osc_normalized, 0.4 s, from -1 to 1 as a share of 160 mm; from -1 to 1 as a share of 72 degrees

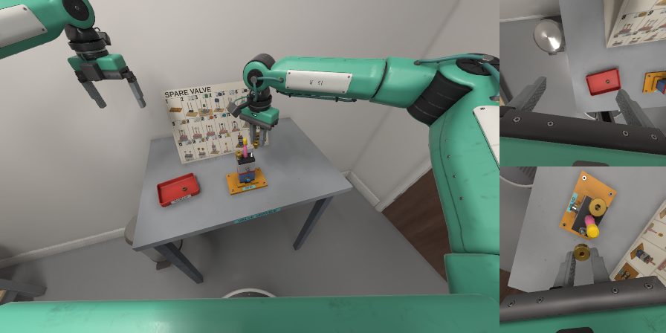R 588 -33 186, 1 0 -100, 60 80 0, 24. L 625 378 302, 0 0 -100, 0 -100 0, 110. Camera 136 0 530, 69 -1 -72, -1 -100 0

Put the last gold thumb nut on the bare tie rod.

[-0.065, 0.075, 0.063, -0.002, -0.001, 0.064, 0.69, 0.000, 0.000, 0.000, 0.000, 0.000, 0.000, -1.00]
